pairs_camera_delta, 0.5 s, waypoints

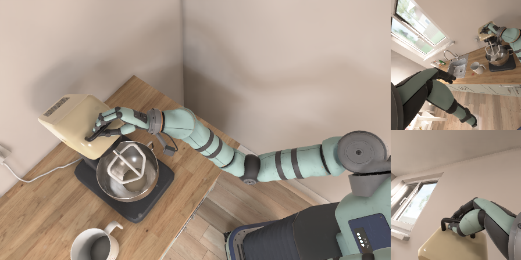R -224 4 596, -90 44 2, -33 -64 -70, 0, tips 12 35 103, 16 51 105, 3 40 103. L 206 170 323, -3 45 89, 99 -13 10, 81, tips 13 10 103, 18 -89 104, 3 -89 105. Camera 1007, 3 -45 -89

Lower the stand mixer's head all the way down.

R: position x=+48 y=+64 z=+47 rotation rx=+2.2 ry=-2.3 rz=+1.2 thumb thumb_x=+4 thumb_y=+26 thumb_z=-14 index index_x=+0 index_y=-25 index_z=-12 middle middle_x=+1 middle_y=-7 middle_z=-3 | L: position x=+0 y=+1 z=-1 rotation rx=+0.1 ry=-0.1 rz=+0.0
